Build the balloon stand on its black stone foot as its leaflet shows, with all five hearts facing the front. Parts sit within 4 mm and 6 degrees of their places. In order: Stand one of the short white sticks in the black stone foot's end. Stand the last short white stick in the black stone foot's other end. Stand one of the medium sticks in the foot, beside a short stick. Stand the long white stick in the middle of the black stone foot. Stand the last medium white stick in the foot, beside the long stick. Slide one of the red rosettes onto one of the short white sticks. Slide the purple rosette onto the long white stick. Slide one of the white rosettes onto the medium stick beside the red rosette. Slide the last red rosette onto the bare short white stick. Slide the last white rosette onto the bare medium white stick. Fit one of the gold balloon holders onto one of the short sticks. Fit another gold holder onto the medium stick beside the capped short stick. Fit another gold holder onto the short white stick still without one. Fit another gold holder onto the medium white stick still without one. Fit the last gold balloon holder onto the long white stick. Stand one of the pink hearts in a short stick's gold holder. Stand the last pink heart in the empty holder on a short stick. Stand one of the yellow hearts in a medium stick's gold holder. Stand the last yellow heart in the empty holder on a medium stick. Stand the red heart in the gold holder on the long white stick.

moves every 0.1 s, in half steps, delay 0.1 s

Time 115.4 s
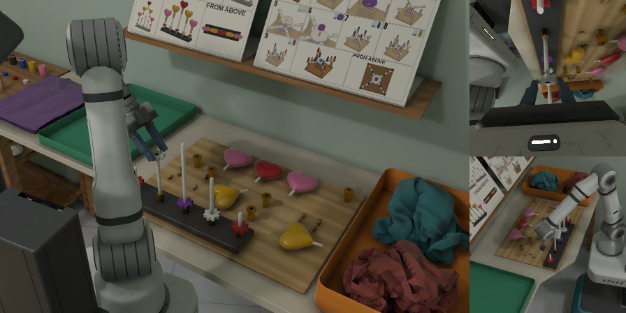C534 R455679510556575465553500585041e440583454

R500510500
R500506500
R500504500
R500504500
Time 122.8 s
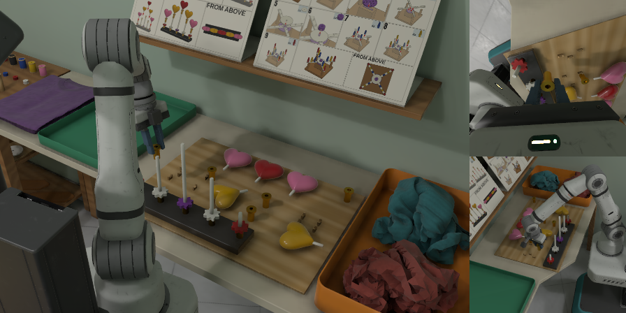C534 R448690532520597483569499573026e443586463

R451482451497508501500
R464498464497506501500
R480504481
R492500494
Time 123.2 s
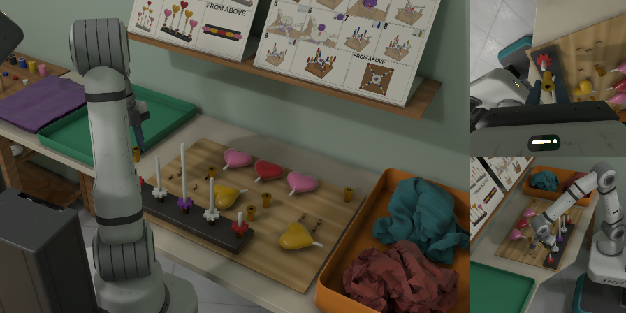C534 R437686522518596481573500569026e441583454

hold
R500500500
hold
R500504500
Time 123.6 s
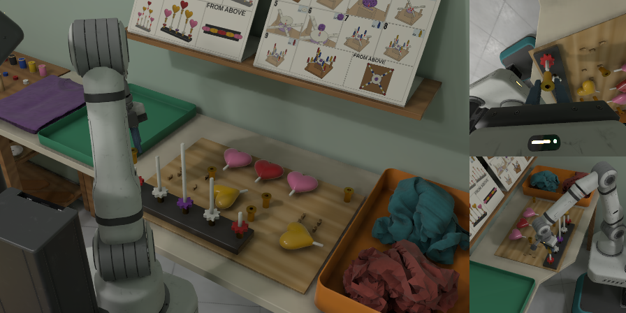C534 R436686521518596481573500568026e441583453

R500508500
R500512500
R500512500
R500510500
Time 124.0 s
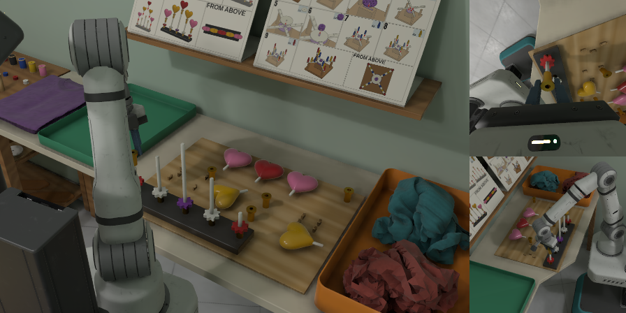C534 R436688521518596481573500568026e441583454

R500510500
R500512500
R500512500
R500512500
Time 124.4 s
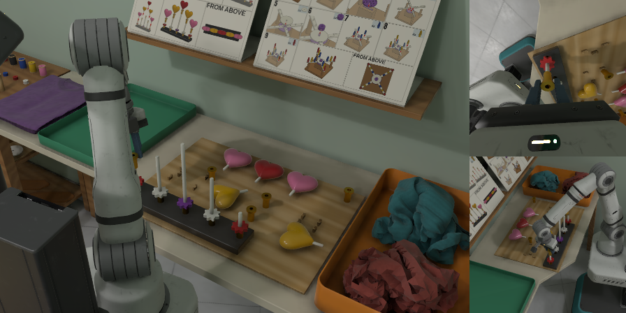C534 R436691521518596481573500568026e441584455

R500510500
R500510500
R500512500
R500512500
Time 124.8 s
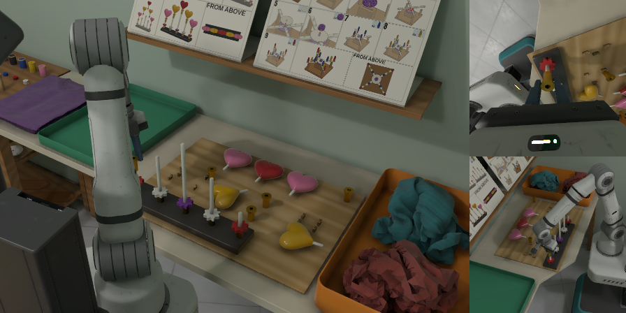C534 R436693521518596481573500569026e440584457

R500510500
R500510500
hold
hold
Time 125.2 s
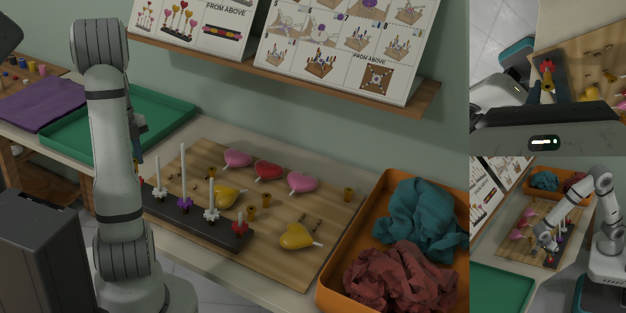C534 R436695521518596481573500569026e440585458

hold
R500500500500500500515
hold
hold
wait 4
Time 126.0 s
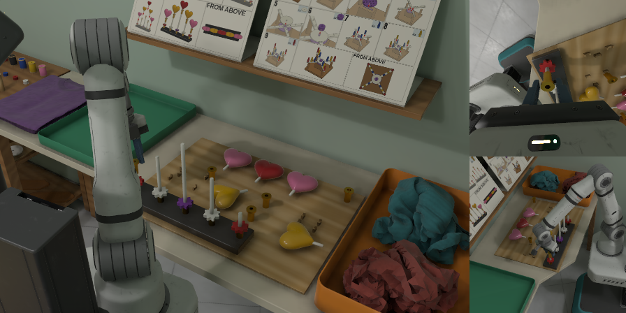C534 R436695521518596481573500569038e440585458

hold
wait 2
R499488502
R497478505
R497476505
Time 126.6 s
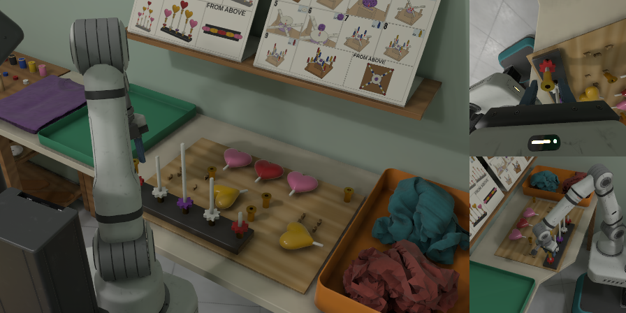C534 R436695521518596481573500569041e440585458

R502482505
R506486505
R512490508502502501500
R519490512504502502500
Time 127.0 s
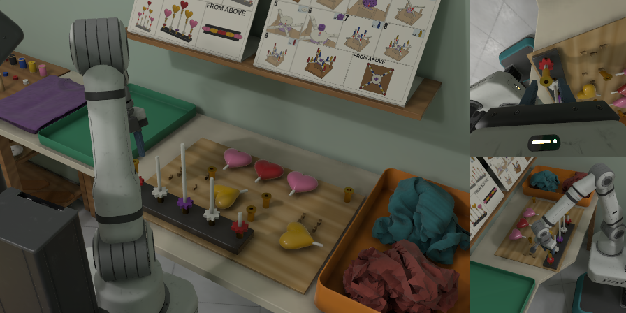C534 R436690523518596481573500569041e441584457

R529490514505502503500
R546494521506502505500
R563500527506504505500
R580512533508506506500
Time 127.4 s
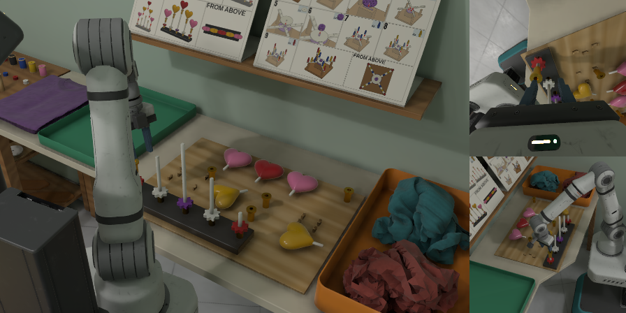C534 R441689525516597483574499567041e443584456

R588524535512506508500
R593532533512506508500
R593538533512506508500
R590542534510506507500
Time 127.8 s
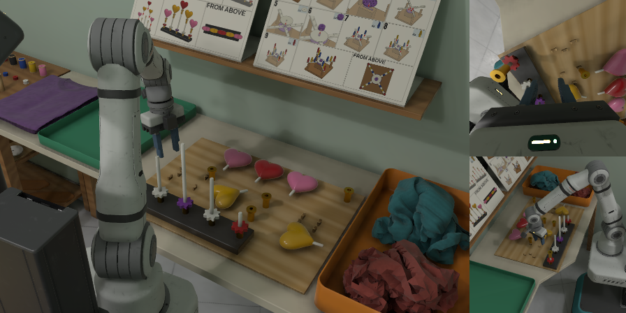C534 R460693533509599490577500564041e449585460

R587542532510506507500
R581540530510506507500
R572540525509506504500
R555540521507504504500
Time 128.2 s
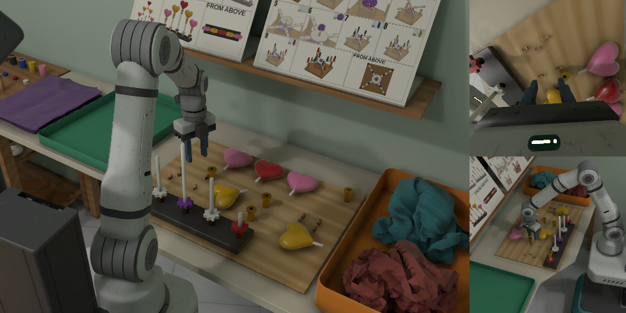C534 R479702540502600497580500560041e458589468

R538538514505502503500
R519524507
hold
hold
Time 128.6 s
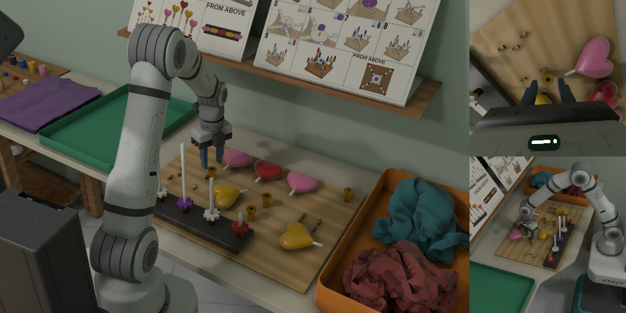C534 R488709543500600500581500559041e463593474

hold
R500512500
R500524500
R501528498
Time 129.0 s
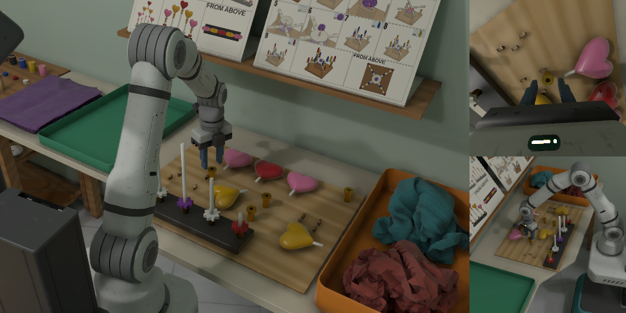C534 R488710543500600500581500559041e463593475

R501524498
R500518500
R500512500
R500506500
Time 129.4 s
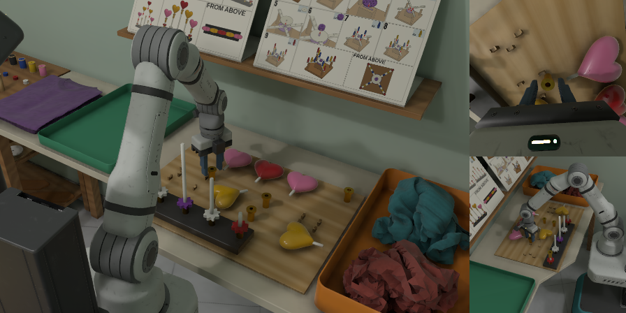C534 R488716543500600500581500559041e464595477

hold
hold
hold
R500498500500500500460
hold
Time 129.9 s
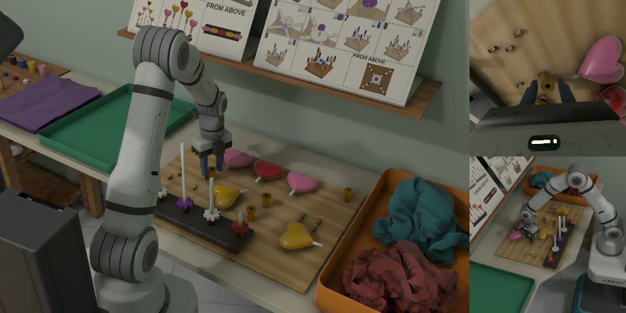C534 R488716543500600500581500559041e465595478

hold
hold
hold
hold
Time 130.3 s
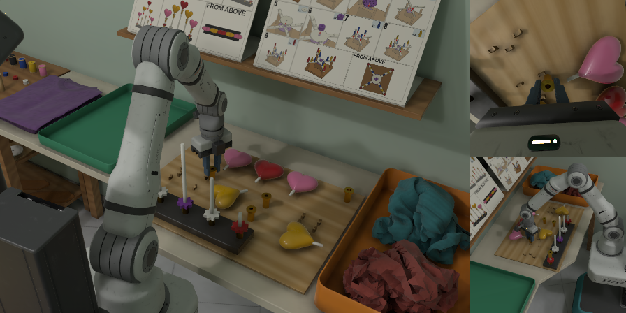C534 R488716543500600500581500559025e465595478

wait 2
R496478498
R494454495
R481440484500494500500
R469440473500490500500
